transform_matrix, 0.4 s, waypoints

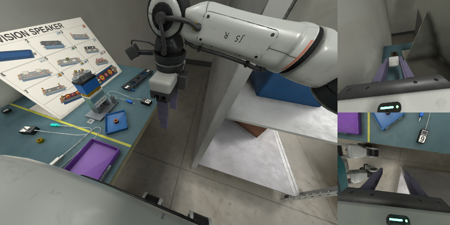R 386 100 72, -1 0 -100, 100 -3 -1, 80. L 543 763 93, 90 -1 -44, -1 -100 0, 38. Base. Camera 145 24 359, 64 21 -74, 31 -95 0
right matrix: 0.033 0.999 -0.005 0.386 0.999 -0.033 0.001 0.100 0.001 -0.005 -1.000 0.072; gripper: 0.080
left matrix: 0.442 -0.013 0.897 0.543 -0.004 -1.000 -0.013 0.763 0.897 0.002 -0.442 0.093; gripper: 0.038
base: 0.000 0.000 0.000

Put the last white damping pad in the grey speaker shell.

left matrix: 0.397 -0.019 0.918 0.535 -0.008 -1.000 -0.017 0.759 0.918 -0.001 -0.397 0.147; gripper: 0.037
